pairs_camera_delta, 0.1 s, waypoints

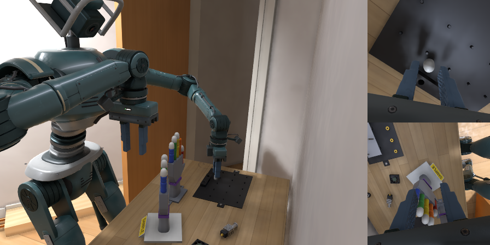R -123 63 722, -3 95 32, -93 -15 35, 35. L 132 200 1162, -2 95 32, 7 32 -95, 30. Base. Camera 596, 3 -95 -32

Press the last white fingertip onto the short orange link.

R: position x=+0 y=+0 z=+0 rotation rx=+0.1 ry=-0.5 rz=-0.1 | L: position x=-1 y=+16 z=+5 rotation rx=+0.5 ry=+0.3 rz=+0.3 | base forward=+1 left=+0 turn_left=+0.0
